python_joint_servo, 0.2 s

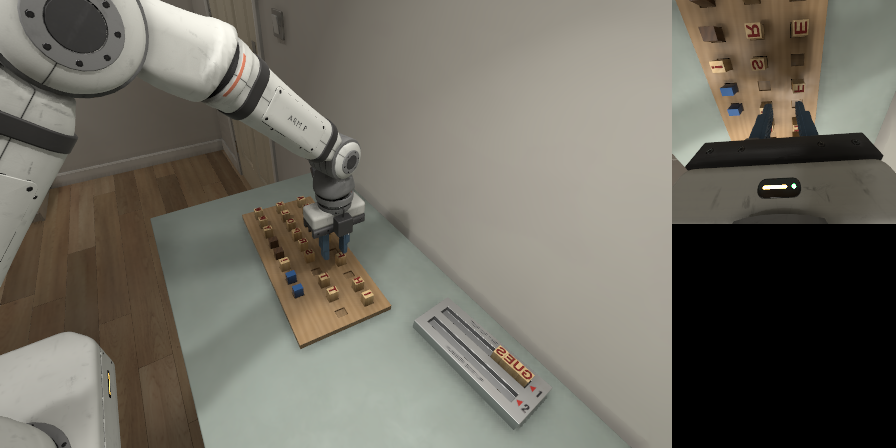R joints -16 38 95 -1 46 108, 610 158 923, 1 -1 -100, 100 -3 1, 32. Torso joints 511. Base. Camera 360 -267 1417, 39 65 -65, 87 -50 1
arm.servo_j([-0.284, 0.663, 1.665, -0.013, 0.808, 1.891])
arm.gripper.move(0.032)
torso.move(0.511)
base.move(0.000, 0.000, 0.000)

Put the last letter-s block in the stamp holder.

arm.servo_j([-0.369, 0.662, 1.682, -0.005, 0.801, 1.995])
